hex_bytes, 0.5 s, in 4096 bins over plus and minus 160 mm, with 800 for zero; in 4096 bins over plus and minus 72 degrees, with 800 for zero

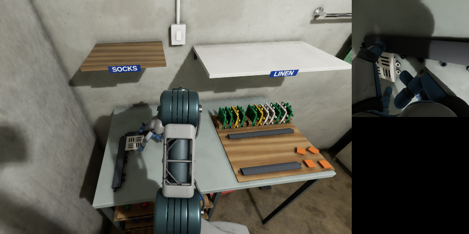R -116 660 547, -36 93 -6, 77 25 -59, 52, tips 0 -87 158, -23 0 96, 0 -16 125, -87 0 158. Base. Camera 1495, 0 67 74, 100 0 0

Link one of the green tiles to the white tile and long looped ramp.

78478C644800800800B35800800800800800800800800800800800800800800800
